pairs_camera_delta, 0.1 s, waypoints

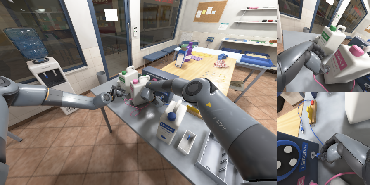R 184 62 783, 33 -15 93, 55 83 -6, 3, tips 22 32 125, 24 51 121, 6 53 122, -13 40 67. L -108 4 719, 75 13 64, 52 48 -71, 34, tips 18 -21 124, 26 -72 124, 6 -72 124, -13 -40 66. Base. Camera 1475, 0 -77 -63

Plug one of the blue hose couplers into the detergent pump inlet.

R: position x=+0 y=+0 z=+0 rotation rx=+0.4 ry=+0.2 rz=+0.3 grip=-3 thumb thumb_x=-1 thumb_y=+7 thumb_z=-2 index index_x=+0 index_y=-3 index_z=+0 middle middle_x=+0 middle_y=-6 middle_z=-4 ring ring_x=+0 ring_y=+0 ring_z=+0 | L: position x=+0 y=+0 z=+1 rotation rx=-0.1 ry=-0.2 rz=+0.0 grip=+1 thumb thumb_x=+0 thumb_y=+0 thumb_z=+0 index index_x=+0 index_y=-1 index_z=+0 middle middle_x=+0 middle_y=+0 middle_z=+0 ring ring_x=+0 ring_y=-1 ring_z=+1 | base forward=+0 left=+0 turn_left=-0.1
